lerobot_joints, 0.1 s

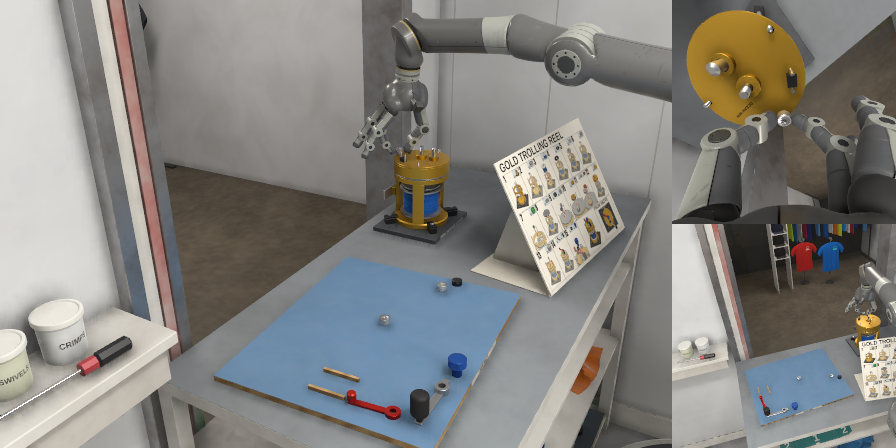R joints 3 74 -13 20 -16 93 -81, 870 -90 1007, 13 -4 -99, 70 71 7, 18, tips 0 -21 175, 30 96 176, 0 21 179, -30 104 173. Torso joints 819. Base. Camera 98 1320 1522, 52 -75 -41, -83 -56 -4
{"j1.pos": 3.5, "j2.pos": 74.4, "j3.pos": -13.5, "j4.pos": 20.3, "j5.pos": -16.1, "j6.pos": 93.2, "j7.pos": -81.0, "grip.pos": 12, "thumb_x.pos": 0.0, "thumb_y.pos": -21.0, "thumb_z.pos": 175.4, "index_x.pos": 30.3, "index_y.pos": 96.1, "index_z.pos": 175.8, "middle_x.pos": 0.0, "middle_y.pos": 20.5, "middle_z.pos": 179.0, "ring_x.pos": -30.3, "ring_y.pos": 104.2, "ring_z.pos": 172.5, "t1.pos": 818.8, "forward.pos": 0.0, "left.pos": 0.0, "turn_left.pos": 0.0}

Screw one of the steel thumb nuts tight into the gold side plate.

{"j1.pos": 3.8, "j2.pos": 72.2, "j3.pos": -11.1, "j4.pos": 24.7, "j5.pos": -15.6, "j6.pos": 89.3, "j7.pos": -91.0, "grip.pos": 16, "thumb_x.pos": 0.0, "thumb_y.pos": -25.0, "thumb_z.pos": 175.4, "index_x.pos": 30.3, "index_y.pos": 95.8, "index_z.pos": 176.2, "middle_x.pos": 0.0, "middle_y.pos": 23.5, "middle_z.pos": 177.9, "ring_x.pos": -30.3, "ring_y.pos": 104.0, "ring_z.pos": 172.7, "t1.pos": 818.6, "forward.pos": 0.0, "left.pos": 0.0, "turn_left.pos": 0.0}
